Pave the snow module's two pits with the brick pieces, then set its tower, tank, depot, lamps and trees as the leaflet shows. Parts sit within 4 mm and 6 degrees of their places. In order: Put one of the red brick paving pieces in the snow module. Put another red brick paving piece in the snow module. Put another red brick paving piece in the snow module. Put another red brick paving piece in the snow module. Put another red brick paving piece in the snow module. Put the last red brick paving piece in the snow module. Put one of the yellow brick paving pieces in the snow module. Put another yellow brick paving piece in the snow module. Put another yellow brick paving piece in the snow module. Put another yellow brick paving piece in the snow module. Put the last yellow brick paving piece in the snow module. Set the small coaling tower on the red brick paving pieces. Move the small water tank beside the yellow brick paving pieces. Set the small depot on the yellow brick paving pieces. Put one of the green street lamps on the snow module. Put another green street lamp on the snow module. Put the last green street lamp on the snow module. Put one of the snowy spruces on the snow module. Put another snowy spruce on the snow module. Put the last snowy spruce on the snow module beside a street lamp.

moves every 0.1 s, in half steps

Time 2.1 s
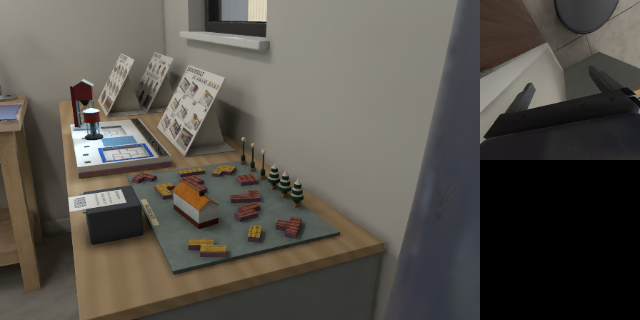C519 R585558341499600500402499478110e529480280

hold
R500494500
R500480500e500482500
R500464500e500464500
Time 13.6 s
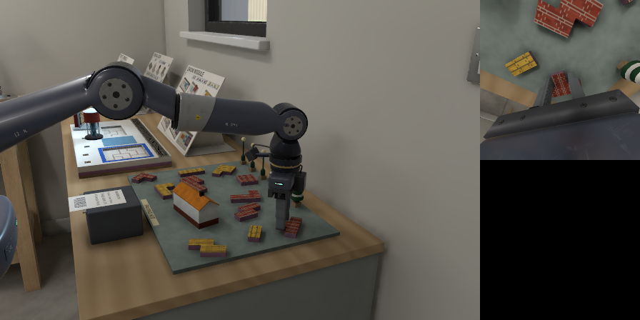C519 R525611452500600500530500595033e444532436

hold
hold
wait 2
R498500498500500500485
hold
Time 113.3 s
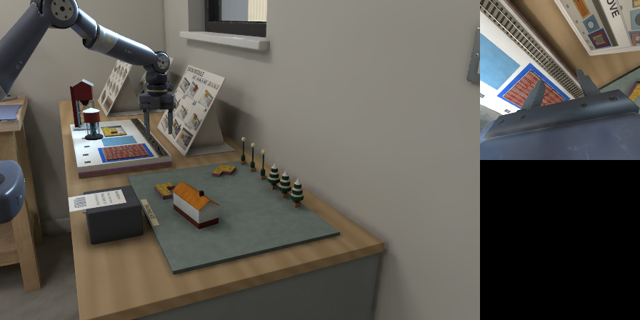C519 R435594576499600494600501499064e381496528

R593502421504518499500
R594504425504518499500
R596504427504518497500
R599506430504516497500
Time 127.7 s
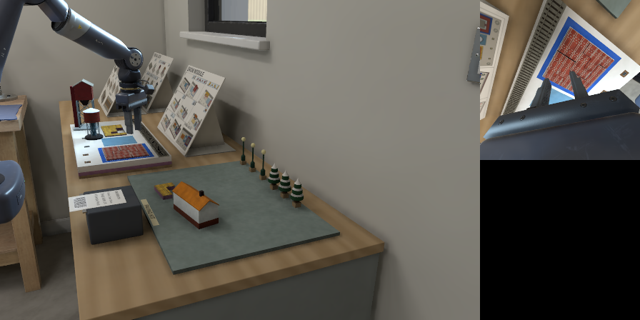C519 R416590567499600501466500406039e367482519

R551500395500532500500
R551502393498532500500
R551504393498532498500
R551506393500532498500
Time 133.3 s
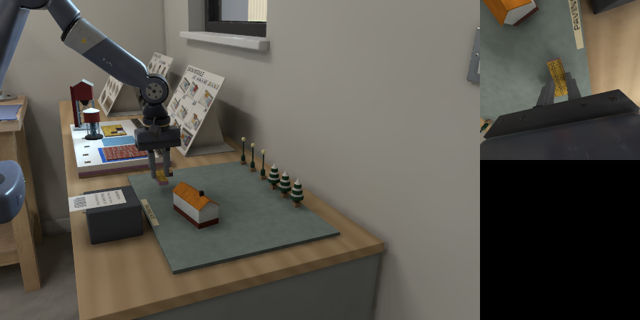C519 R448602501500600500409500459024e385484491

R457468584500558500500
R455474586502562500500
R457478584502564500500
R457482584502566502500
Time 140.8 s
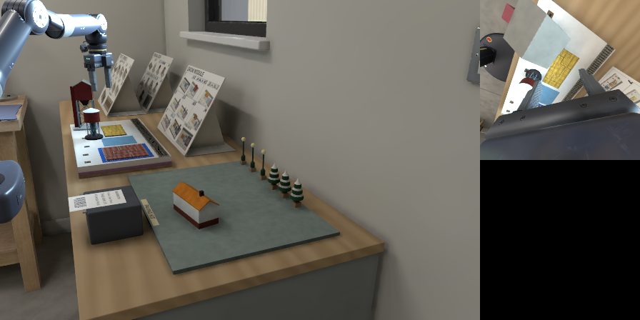C519 R368565634500600500527500596075e348501551

R445444508500442500500
R442452507500444500500
R444466507500452500500
R450480505500462500500
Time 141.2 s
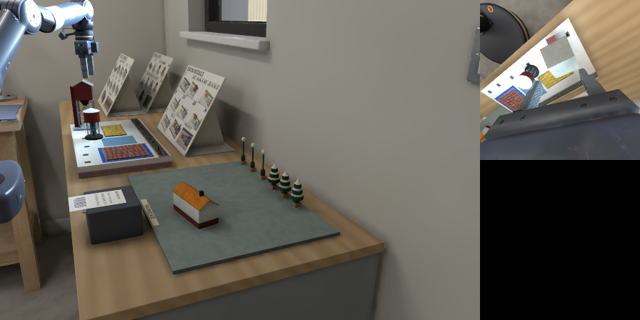C519 R356555636500600500485500599075e343501552

R462496503500478500500
R474506501500490500500
R485506499
R496502499500498500500
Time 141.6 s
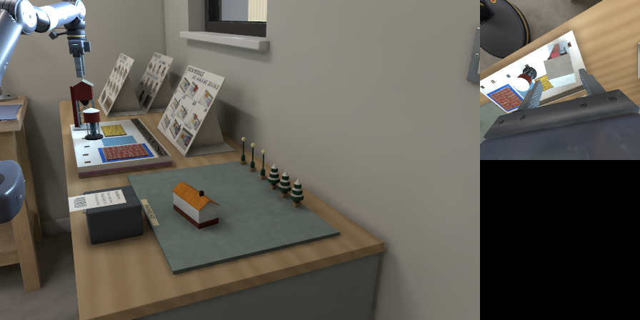C519 R350555637500600500474500597075e340501552

hold
hold
R499498496
hold
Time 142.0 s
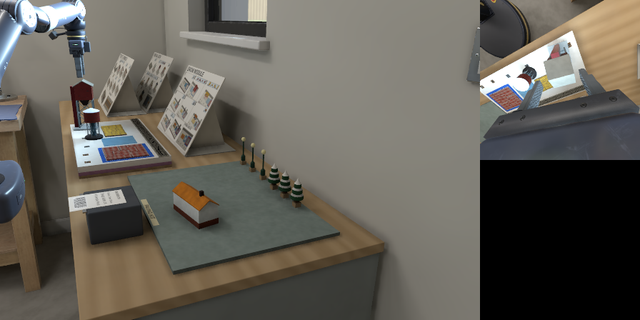C519 R350555637500600500473500596075e340501553

hold
hold
R502510498500500502496
R502522500
R502530500
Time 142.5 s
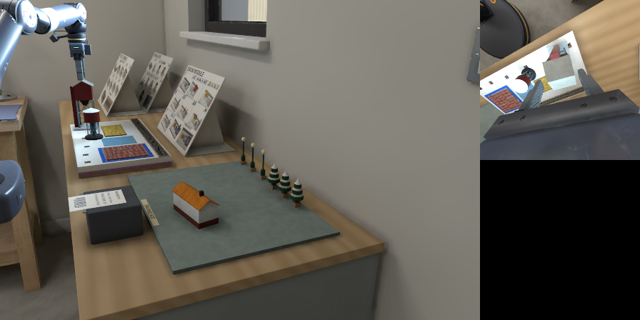C519 R350559637500600500473500596071e340501553

R500532500
R500530498
R500526498
R500516498
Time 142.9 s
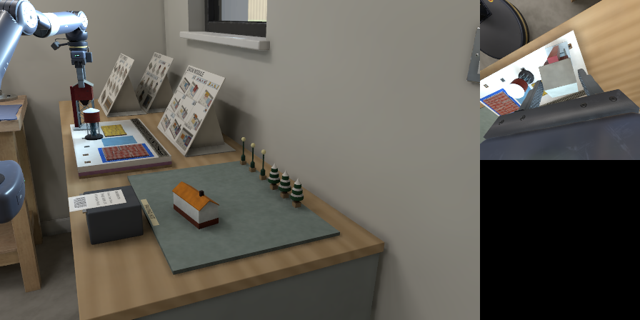C519 R350565638500600500473500596071e340501553

R500510498
hold
hold
hold
R499498496500500500480
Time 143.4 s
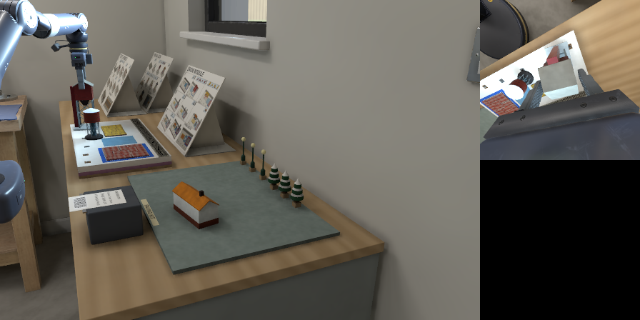C519 R350566638500600500473500596071e340501553

hold
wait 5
R500498498500500500504
hold
hold
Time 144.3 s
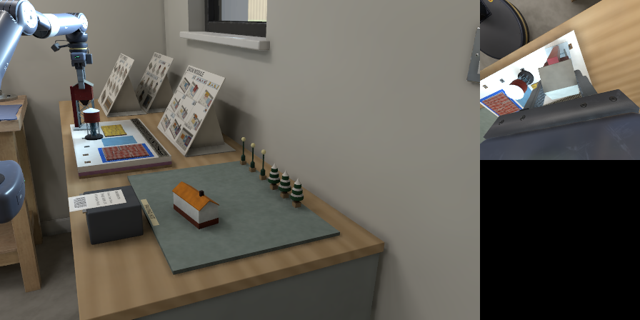C519 R350566637500600500473500596058e340501553

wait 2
R504482497
R513466495
R546466487
R581476478500498500500
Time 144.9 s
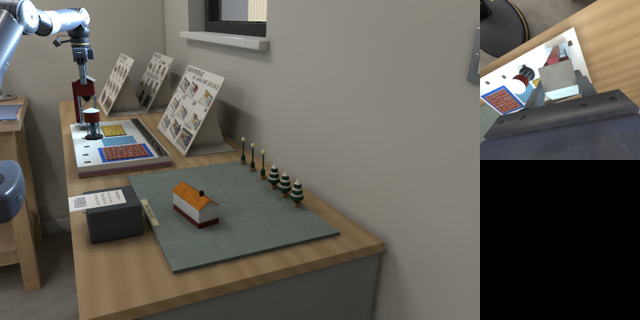C519 R352562637500600500473500596058e342501552

R606482468500496500500
R614486456500496500500
R610490445500496498500
R603492432500494498500
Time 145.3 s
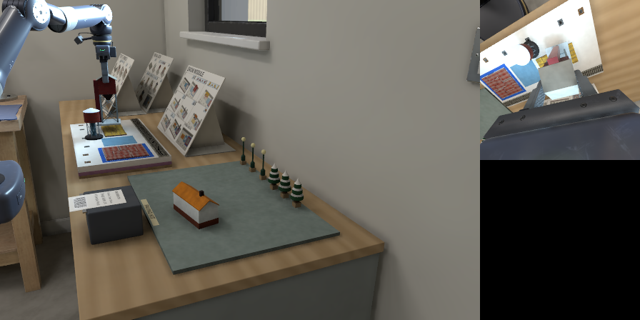C519 R378559628500600500470500596058e353497547

R592492417500492500500
R578492406500494500500
R563490392500494500500
R548490387500494500500
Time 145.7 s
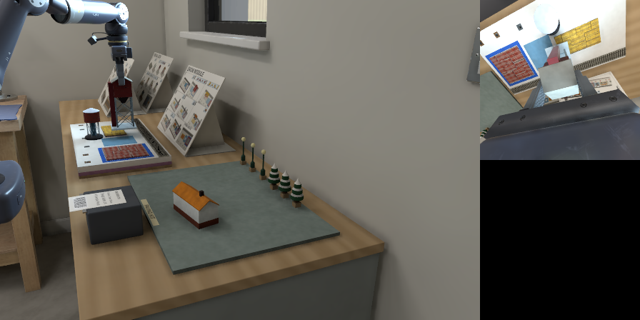C519 R396558608499600501465499594058e358486532

R538492381498494498500
R532494380498494498500
R528496379500494500500
R524500379500496500500
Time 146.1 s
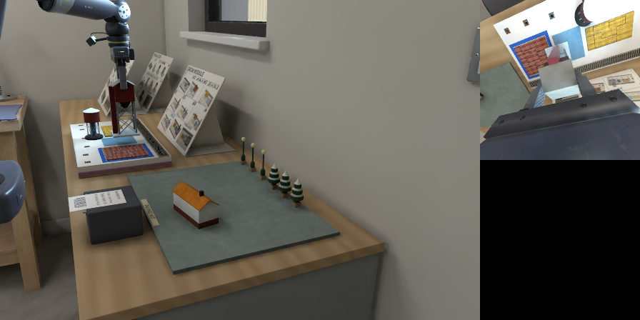C519 R403557585500600500462500592058e356476515

R521504396498496500500
R518510415
R514516442
R507516464
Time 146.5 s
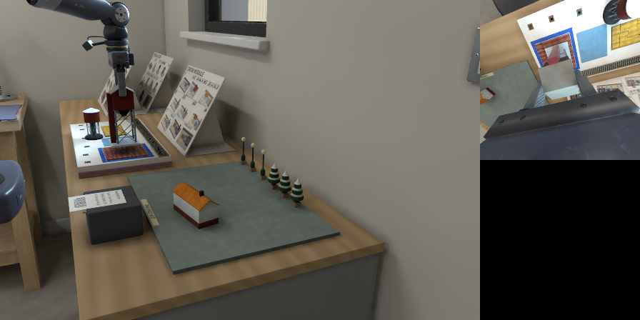C519 R408559563500600500459500591058e354472504

R503510483
hold
hold
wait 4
R500500498
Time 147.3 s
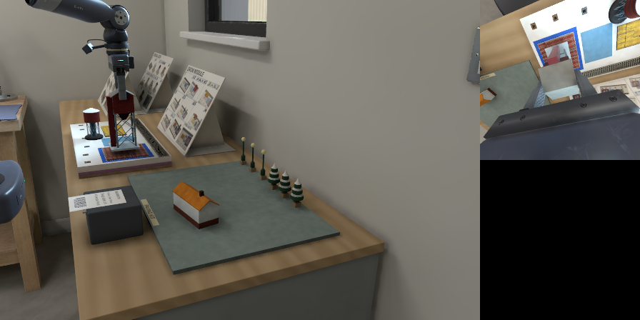C519 R409561561500600500459500591058e354471504

R500504500
R500508502
R500508500
R500508498
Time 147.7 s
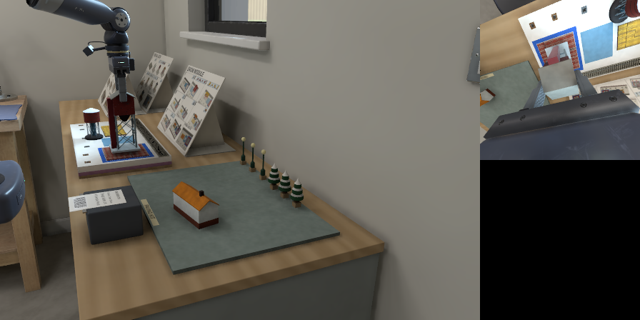C519 R409562562500600500459500591058e354472505

R500508498
R500508498
R500506498
R500504498
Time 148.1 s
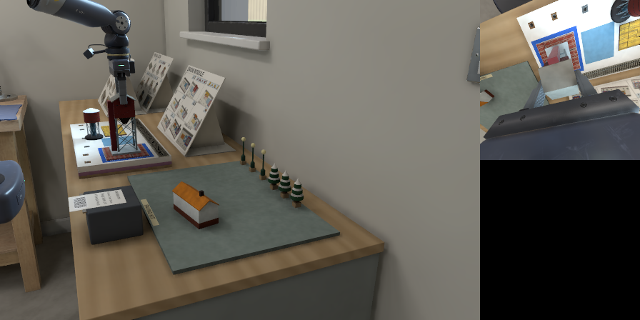C519 R409564562500600500460500591058e355472505

hold
R500498498
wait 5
R500498498500500500512
hold
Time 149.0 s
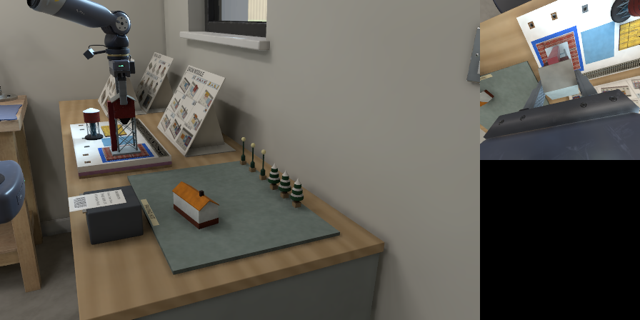C519 R409565562500600500460500591062e355472505

hold
R499500496
hold
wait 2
R500484498
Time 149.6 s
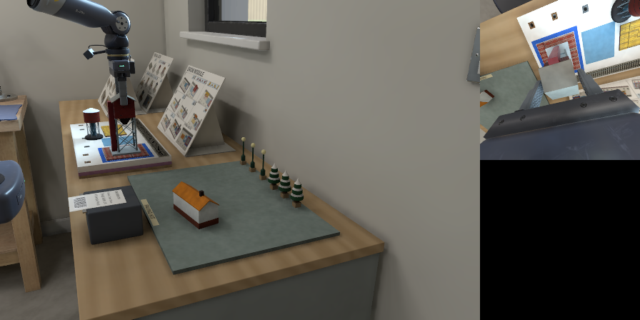C519 R409565562500600500460500591070e355472505

R496466499502500500504
R484448503
R468440512500502500500
R439458530500504500500
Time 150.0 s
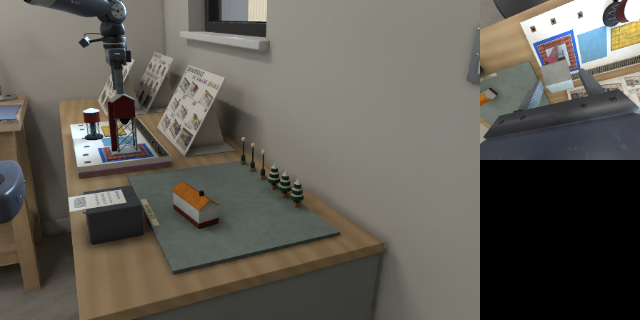C519 R405555563500600500460500592074e351470502

R416484549500506500500
R408506562500508500500
R415522569500508500500
R424536573500506502500
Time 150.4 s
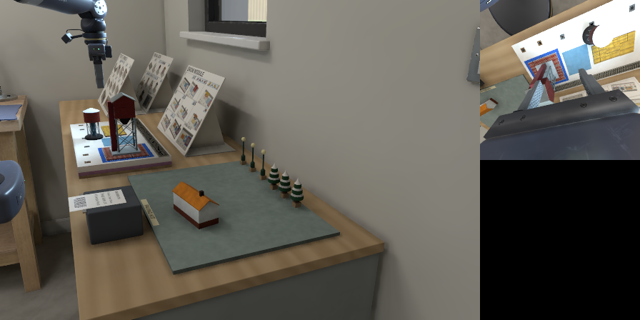C519 R386555576501600500465500594074e346470506

R431544576500506502500
R439550575500508502500
R447554573502508500500
R461550562502506500500
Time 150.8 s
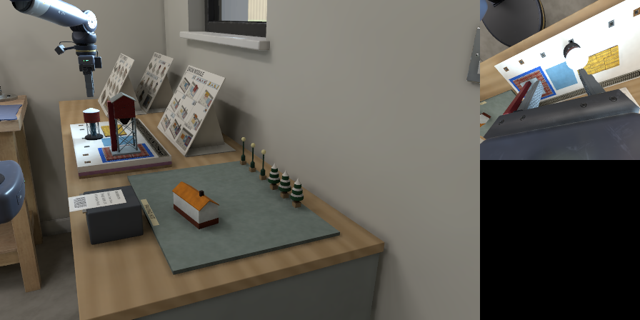C519 R374564591500600499470501595074e345475519

R473546550502504502500
R484536534
R493526518
R497514505500500500500
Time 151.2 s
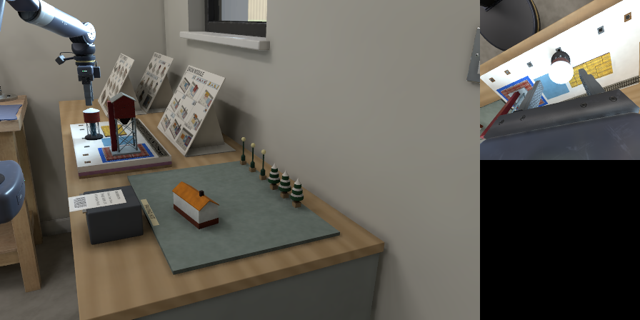C519 R369574601500600500472500596074e346480527

R500504500
hold
hold
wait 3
R500510498500500500496
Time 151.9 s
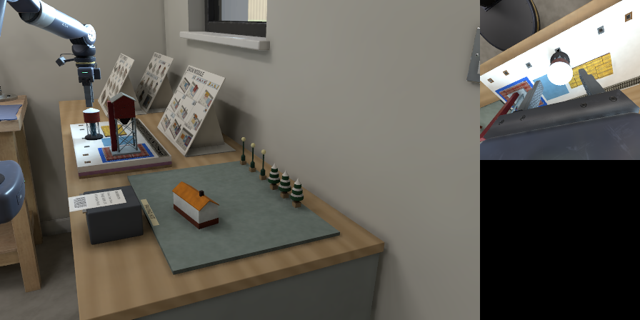C519 R368575602500600500472500596074e346480528

R500524498
R502532498
R502532498
R500530498
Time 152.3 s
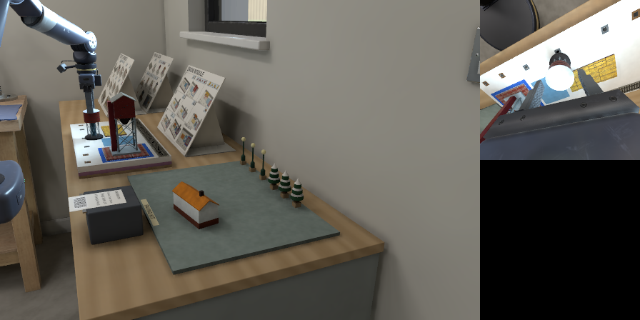C519 R369581602500600499472501596070e347482530

R500524498
R500518498
R500510498
R500504498
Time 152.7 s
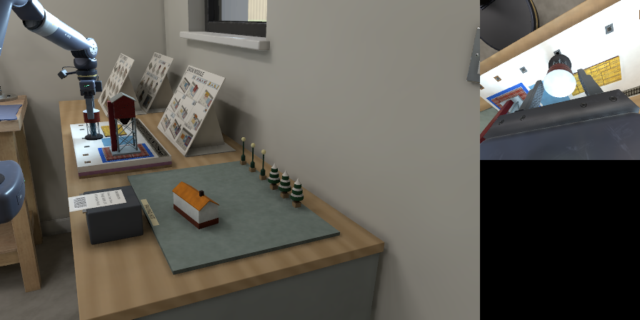C519 R369586602500600499472500596070e347483532

hold
hold
hold
R500498498502500500481
hold
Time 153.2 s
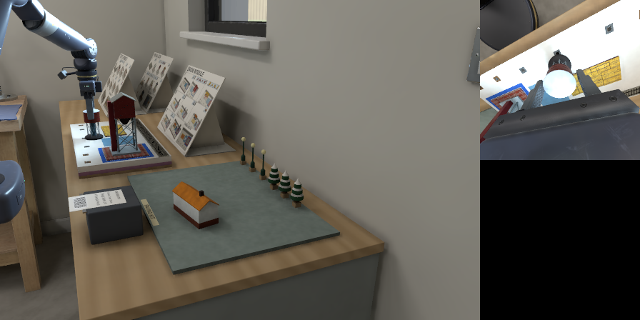C519 R369586602500600500472500596061e347483532

hold
hold
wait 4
R501484496
R505472495500502500500
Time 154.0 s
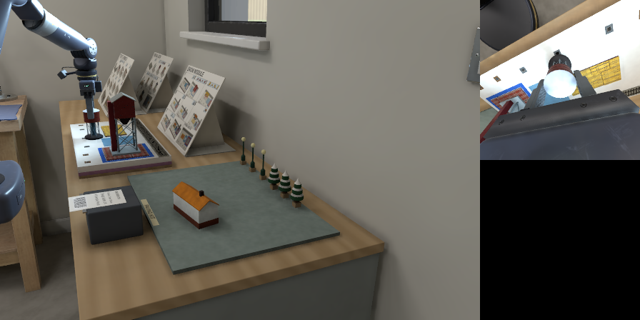C519 R369585602500600500472500596056e347482531

R528466489500512500500
R553470480500524500500
R572480472500532500500
R580490471500536498500
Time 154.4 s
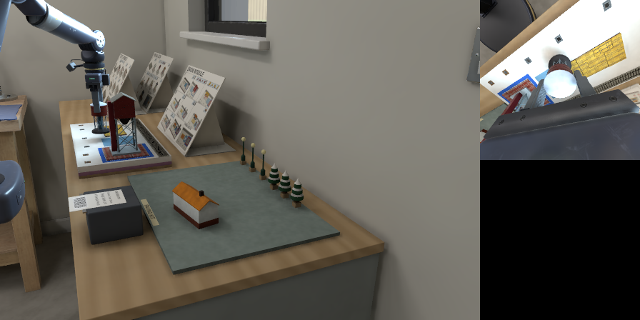C519 R379579598500600500488500599056e351481528

R572500474500534498500
R557506479500528498500
R540512484500518500500
R524514489500508500500
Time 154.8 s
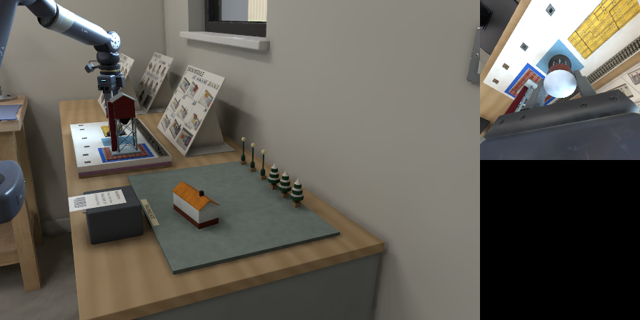C519 R392581594500600500509500600056e356482527

R511508494
hold
hold
hold
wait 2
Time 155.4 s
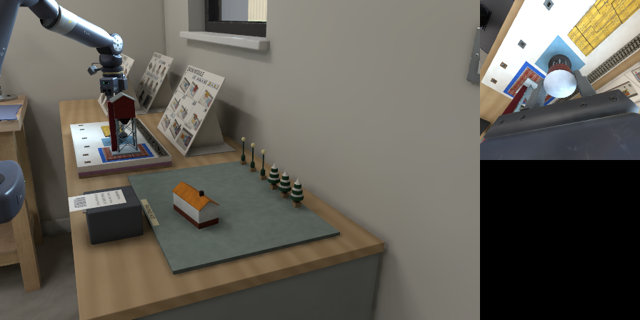C519 R393582593500600500510500600056e357483527

R500502498
R500506498
R500508498
R499510496
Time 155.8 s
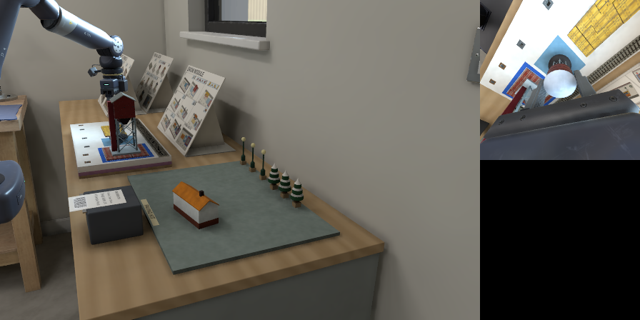C519 R393584593501600500510500600056e357483528

R499510496
R500508498
R500506498
R500506498
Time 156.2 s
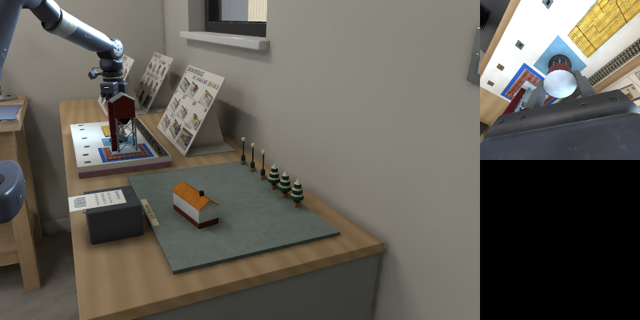C519 R393586593500600500510500600056e358484529

R500504498
R500498498
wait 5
R500498498500500500512
hold
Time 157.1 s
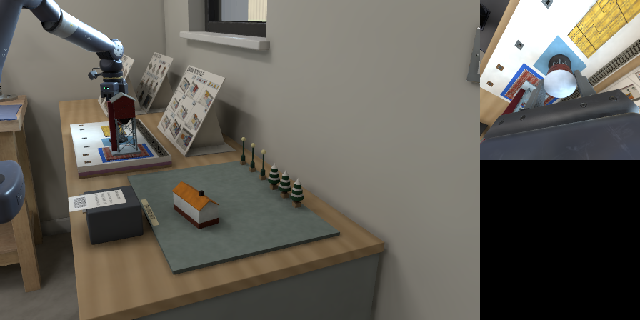C519 R393586593500600500510500600058e358484529

R499498496502500500500
hold
hold
hold
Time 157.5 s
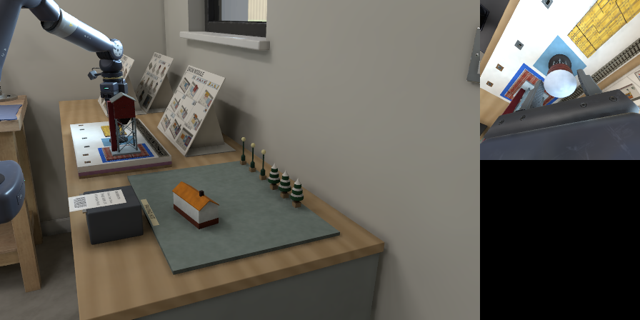C519 R393586593501600500510500600068e358484529

R500482498
R504462499
R525446501500502500500
R552444504500506500500
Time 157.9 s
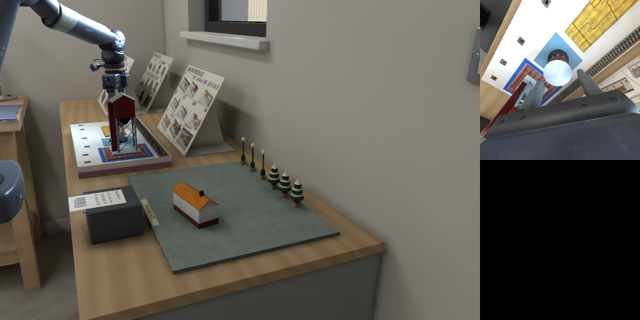C519 R396579594501600500510500599068e358482527

R585460498500512500500
R607482486500516500500
R616496468500520500500
R613504450500522500500
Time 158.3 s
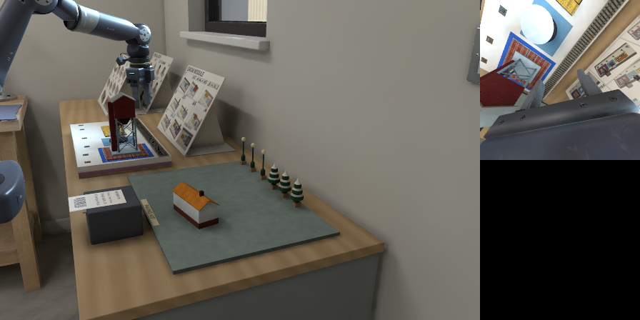C519 R421574590500600500524500597068e368487527

R603508432500522500500
R595508419500522500500
R584510409500522498500
R575512402500520498500
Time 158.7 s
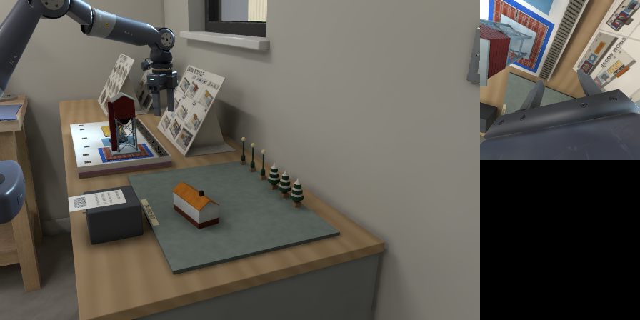C519 R441577572500600500540500592068e378490521

R566510398500520500500
R561510393500520500500
R556512388500520498500
R550512387500518498500
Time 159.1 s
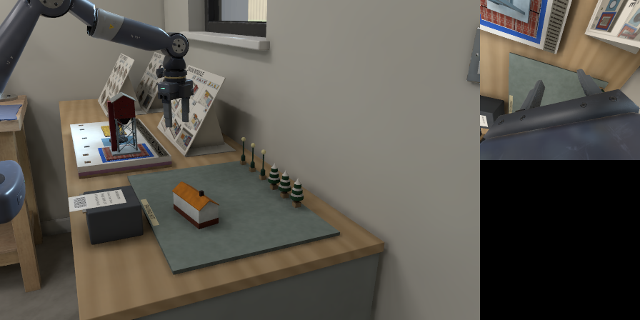C519 R455579548500600500553500585068e384489511

R545510384500518500500
R539512383500518500500
R536512381500518498500
R534510380498518500500
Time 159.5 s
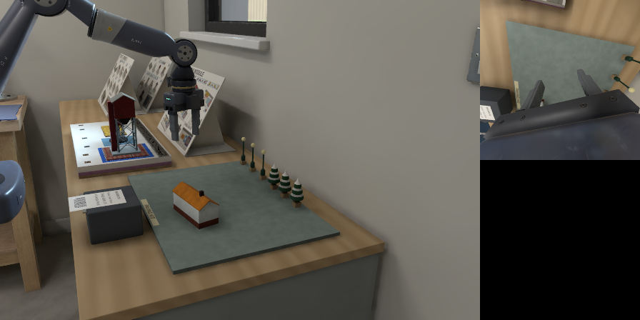C519 R463582525500600501563499577068e389488500

R530510380498516500500
R528512381500516500500
R526512377500516500500
R524510377500516498500
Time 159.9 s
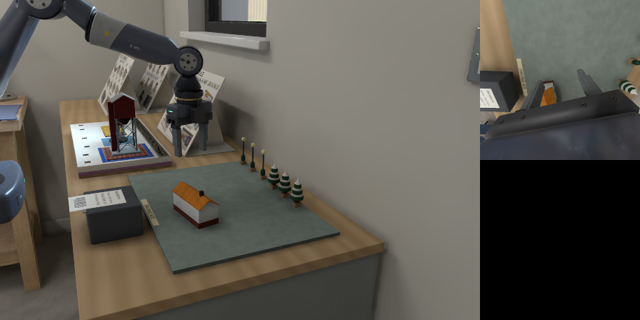C519 R470585495500600501573500568068e393490489

R520512378498516498500
R518514381498516500500
R514514400500514500500
R511516417500510500500
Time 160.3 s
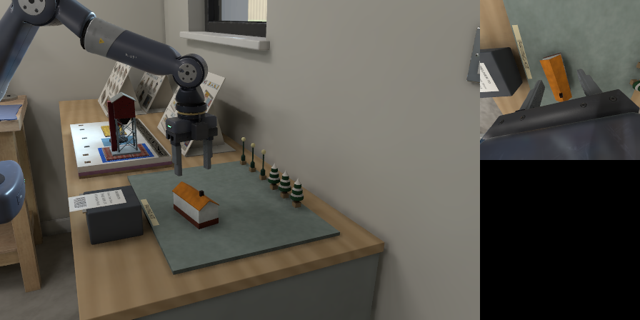C519 R474588471500600501581500559068e397493477

R507518442
R502520467
R499512486
R499502496
